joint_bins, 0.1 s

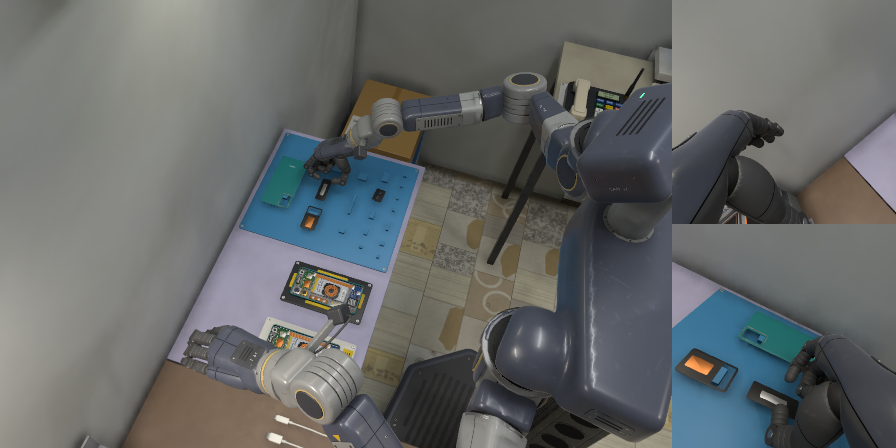R joints 48 69 -95 76 70 -41 27, 599 -173 860, -5 27 -96, 98 17 0, 14, tips 17 26 106, 17 68 108, 7 44 74, -10 40 66, -21 39 59. L joints 92 85 -57 110 82 -73 17, 453 389 1158, 26 0 -97, -97 0 -26, 96, tips 15 12 123, 21 -106 124, 4 -106 125, -12 -107 122, -28 -104 102. Torso joints 584. Base. Camera 195 613 2029, 23 -50 -84, -88 -48 4

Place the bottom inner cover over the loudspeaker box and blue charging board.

128 128 128 129 127 128 129 38 128 128 128 128 128 128 128 128 128 128 128 128 128 128 128 128 128 128 128 128 128 128 255 128 128 128 128 128 128 128 128 128 128 128 128 128 128 128 128 128 128 128
